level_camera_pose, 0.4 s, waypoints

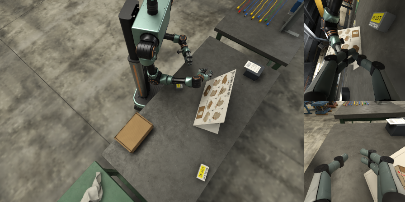R 381 1166 770, 52 49 70, 80 0 -60, 29, tips 0 -24 145, 12 22 147, -12 23 147. L 248 1176 861, 19 16 -97, -24 96 11, 0, tips 0 4 145, 12 -4 146, -12 -5 146. Base. Camera 2093, -5 91 40, 100 6 0
R595791443552549570580500440029t500500500i500500500m500500500 L562794465519516403476596511000t500500500i500500500m500500500 B500500500

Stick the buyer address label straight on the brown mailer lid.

L562794465519516403476596511001t500498499i500502499m500501500 B547593538
